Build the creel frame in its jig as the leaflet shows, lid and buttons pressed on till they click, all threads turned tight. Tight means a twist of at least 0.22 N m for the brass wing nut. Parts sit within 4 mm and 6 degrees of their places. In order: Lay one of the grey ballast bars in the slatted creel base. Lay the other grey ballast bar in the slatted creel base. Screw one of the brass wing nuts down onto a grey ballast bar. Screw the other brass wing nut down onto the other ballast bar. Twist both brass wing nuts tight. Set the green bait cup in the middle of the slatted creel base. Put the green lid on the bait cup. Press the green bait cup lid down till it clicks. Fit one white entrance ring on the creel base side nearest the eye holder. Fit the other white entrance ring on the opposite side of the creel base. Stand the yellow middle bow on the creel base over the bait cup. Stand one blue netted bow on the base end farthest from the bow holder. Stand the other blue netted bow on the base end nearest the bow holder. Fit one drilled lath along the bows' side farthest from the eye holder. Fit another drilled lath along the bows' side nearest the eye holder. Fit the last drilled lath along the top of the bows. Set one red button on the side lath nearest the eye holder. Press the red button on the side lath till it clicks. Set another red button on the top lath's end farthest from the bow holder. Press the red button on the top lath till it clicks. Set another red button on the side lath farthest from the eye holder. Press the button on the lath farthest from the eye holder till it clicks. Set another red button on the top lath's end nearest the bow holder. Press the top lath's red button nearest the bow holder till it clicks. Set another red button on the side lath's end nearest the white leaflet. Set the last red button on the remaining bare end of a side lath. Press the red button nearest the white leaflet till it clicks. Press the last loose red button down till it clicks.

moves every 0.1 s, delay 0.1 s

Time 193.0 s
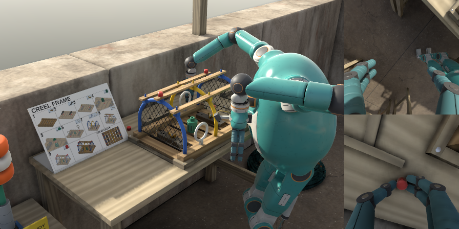C526 R526733780499600499469499405018t500482646i512518646m488516647e589635776 L555670536500600499516501599110t500565645i512437646m488437647e623613506

Ri500495500
Ri500495500
Ri500495500
Rt500507498i500497499m500496499
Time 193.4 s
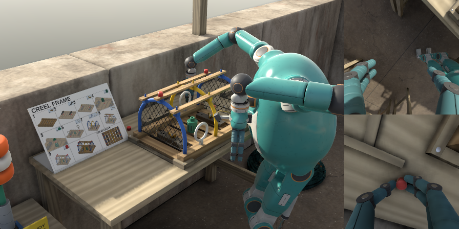C526 R526733780499600499469499405017t500480646i512513647m488515646e589635776 L555670536500600499516501599110t500565645i512437646m488437647e623613506

Rt500512496i500495497m500493498
Rt500509497i500497498m500495499
Rt500510496i500494497m500493497
Rt500510496i500492497m500491497
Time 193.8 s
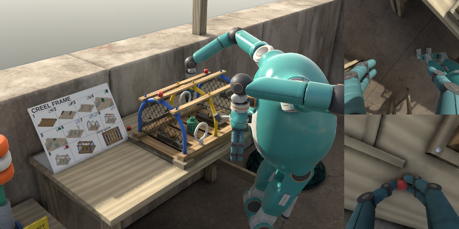C526 R526733780499600499469499405014t500483645i512513646m488515646e589635776 L555670536500600499516501599110t500565645i512437646m488437647e623613506

hold
hold
R499484498
R499468494
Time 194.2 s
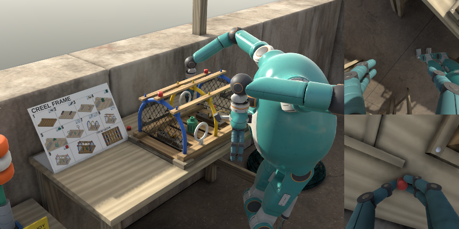C526 R526733780499600499469499405013t500483645i512512646m488514646e589635776 L555670536500600499516501599110t500565645i512437646m488437647e623613506

R497456483
R496451471
R494449465
R494451463t500512496i500491497m500490496
